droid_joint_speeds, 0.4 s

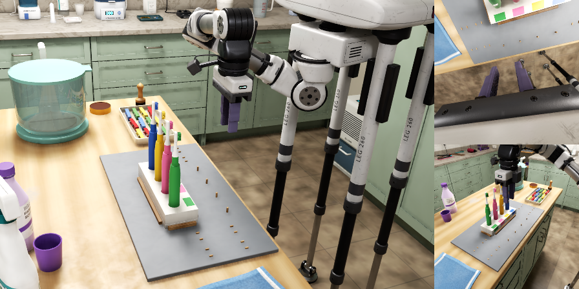R joints 41 115 -69 102 -60 103 86, 656 130 245, 0 1 -100, -29 -96 -1, 32. Torso joints 576. Camera 1312 873 692, -57 -68 -45, -78 62 6

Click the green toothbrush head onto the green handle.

done
